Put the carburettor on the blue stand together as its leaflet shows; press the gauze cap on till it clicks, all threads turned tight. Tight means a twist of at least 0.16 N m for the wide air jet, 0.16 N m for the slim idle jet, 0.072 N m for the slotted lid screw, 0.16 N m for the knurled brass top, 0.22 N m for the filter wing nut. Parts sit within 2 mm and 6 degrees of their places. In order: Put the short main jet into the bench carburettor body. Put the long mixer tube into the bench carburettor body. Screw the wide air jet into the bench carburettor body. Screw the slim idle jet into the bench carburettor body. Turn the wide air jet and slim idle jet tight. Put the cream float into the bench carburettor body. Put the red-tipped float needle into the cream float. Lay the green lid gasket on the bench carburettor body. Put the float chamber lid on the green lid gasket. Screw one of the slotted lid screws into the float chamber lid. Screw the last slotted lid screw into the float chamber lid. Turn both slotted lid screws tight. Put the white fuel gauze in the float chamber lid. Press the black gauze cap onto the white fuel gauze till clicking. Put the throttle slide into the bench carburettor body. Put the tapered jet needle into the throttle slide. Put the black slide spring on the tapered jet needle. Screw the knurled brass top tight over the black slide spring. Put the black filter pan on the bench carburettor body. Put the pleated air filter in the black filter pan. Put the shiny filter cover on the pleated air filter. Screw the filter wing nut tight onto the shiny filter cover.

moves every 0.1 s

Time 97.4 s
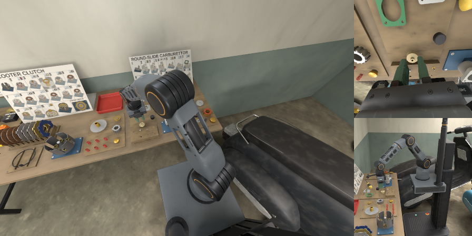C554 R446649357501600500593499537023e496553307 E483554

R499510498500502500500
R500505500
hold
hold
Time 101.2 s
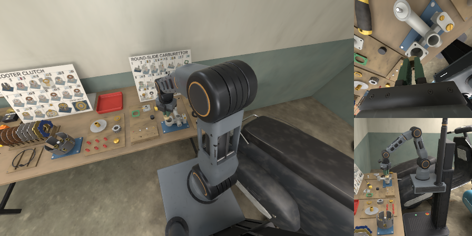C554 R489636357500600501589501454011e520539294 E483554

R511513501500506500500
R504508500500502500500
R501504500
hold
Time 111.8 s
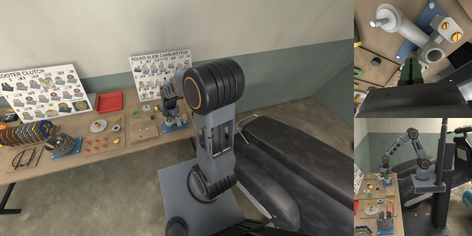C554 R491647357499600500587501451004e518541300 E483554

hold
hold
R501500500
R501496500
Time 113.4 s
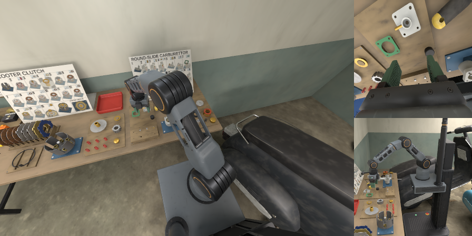C554 R445648373501600500600499509061e496558315 E483554

R449518517500480501500
R462519513501486501500
R478519508501492501500
R491514504500496501500
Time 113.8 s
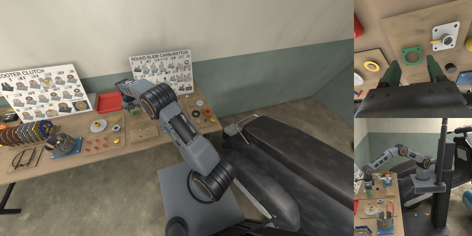C554 R431655378500600500596499527061e486573321 E483554

R497509502
hold
R500501500
hold
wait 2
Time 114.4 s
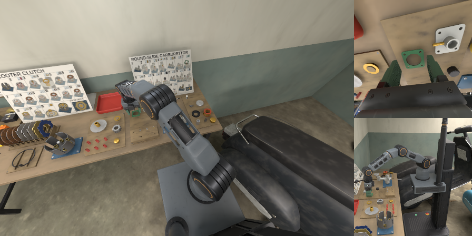C554 R431657378500600500596500528061e485574321 E483554

R501502500
R501505500
R501509499
R501511499
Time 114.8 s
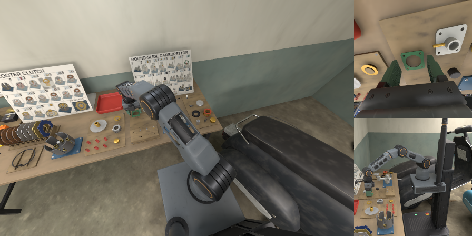C554 R431659378500600500596500528061e485575322 E483554

R501509499
R500505500501501500500
R500502500
R500501500
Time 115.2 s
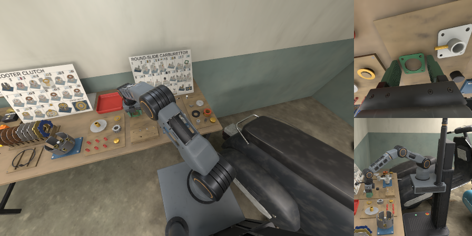C554 R431662378500600501596500527061e484576322 E483554

hold
R500500500500500500474
hold
hold
hold
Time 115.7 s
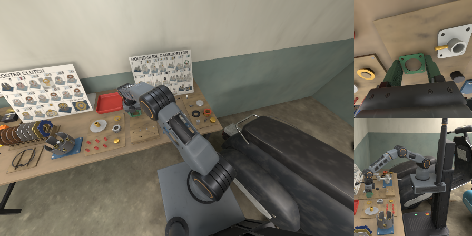C554 R431662378500600501596500527050e484576322 E483554

hold
hold
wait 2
R500496500
R500492500
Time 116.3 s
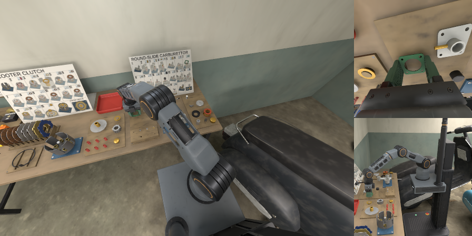C554 R431661378500600501596500527050e484575322 E483554

R500490500
R501490500
R504488499
R510486497
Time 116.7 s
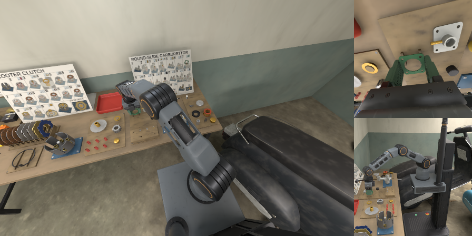C554 R433656377500600501596500527050e485573321 E483554

R527483490
R544481483
R555478478
R558478477499500499500
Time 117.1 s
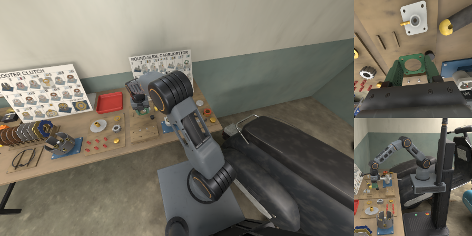C554 R451647370499600502596500527050e496557314 E483554

R560477476
R561478476
R561485476
R559494477
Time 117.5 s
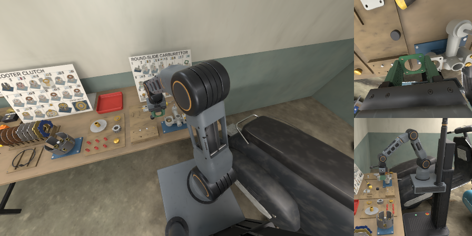C554 R477640360500600501596500527050e513543302 E483554

R548504481
R535510487
R518512494
R506509498
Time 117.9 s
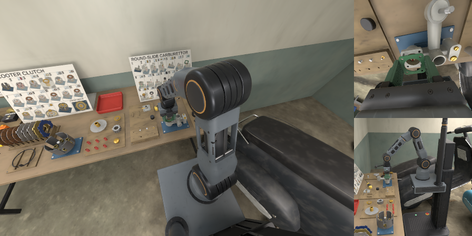C554 R489644355500600501596500527050e519540296 E483554

hold
hold
R500500500
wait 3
R500501500
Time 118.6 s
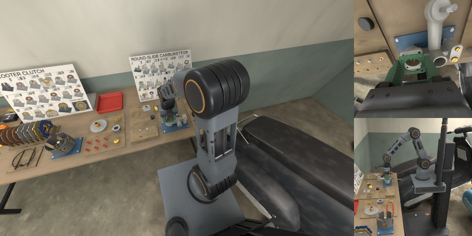C554 R489644355500600501596499527050e519540297 E483554

R500503500
R500504500
R500503500
R500503500
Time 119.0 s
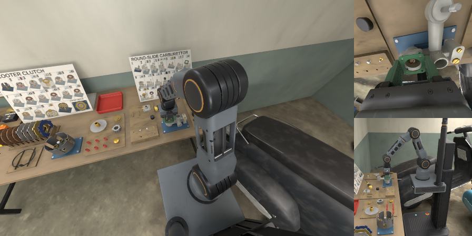C554 R489646355500600501596499527050e519540298 E483554

R500503500
R500504500
R500503500
R500503500
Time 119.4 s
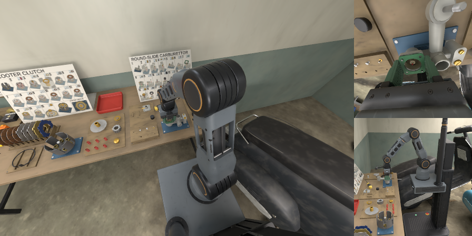C554 R489647355500600501596499527050e518541299 E483554

hold
hold
R500500500500500500510
hold
hold
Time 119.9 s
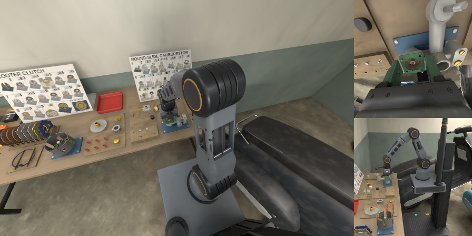C554 R489647355500600501596500527059e518541299 E483554

hold
hold
R500495500
R500490500500500500472
R498486501
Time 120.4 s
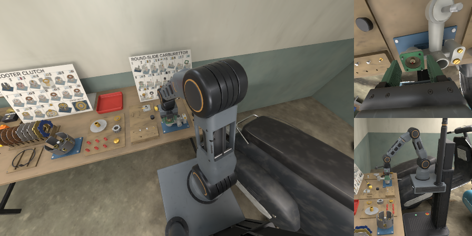C554 R489645355500600501596500527060e519540297 E483554

R495486505500501500500
R482487517500506500500
R468491529500511500500
R459499537500515500500
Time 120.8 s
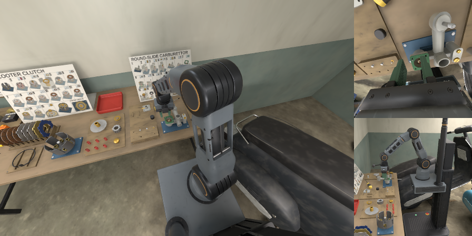C554 R482640362500600501598499519031e516542301 E483554

R456507540500516501500
R454512542500517501500
R453514542500517500500
R454515541501516500500
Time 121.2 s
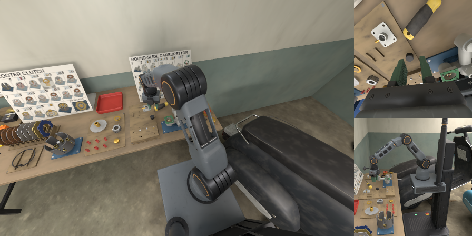C554 R463644379501600500600499494032e503555316 E483554

R457515539501515501500
R467517530501512501500
R479518519501508501500
R490514508
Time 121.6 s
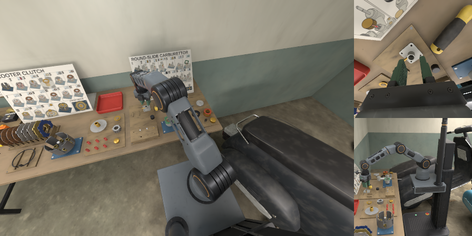C554 R448651392500600501597500476032e494572326 E483554

R497509503
R500504501500500500500
hold
hold
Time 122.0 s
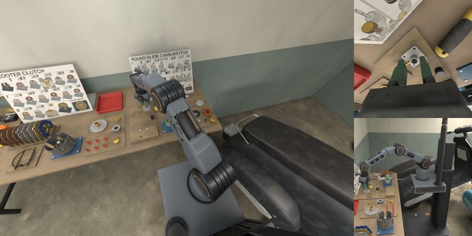C554 R447653393500600501597500476032e493574327 E483554

hold
hold
R501503500
R501506500
R501510500
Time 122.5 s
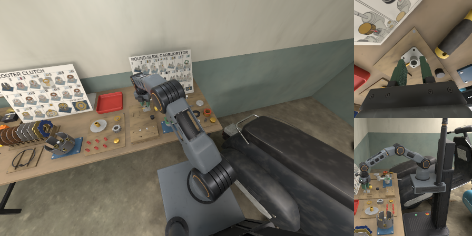C554 R448655393500600501597500476032e493574328 E483554

R501512499
R501511499
R500506500
R500503500
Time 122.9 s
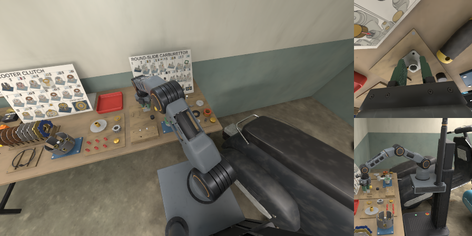C554 R448659392500600501597500476032e492575328 E483554

hold
hold
R500499500500500500476
hold
hold
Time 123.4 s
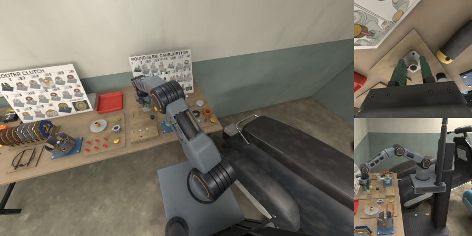C554 R448659392500600501597500476032e492575328 E483554

hold
hold
hold
hold
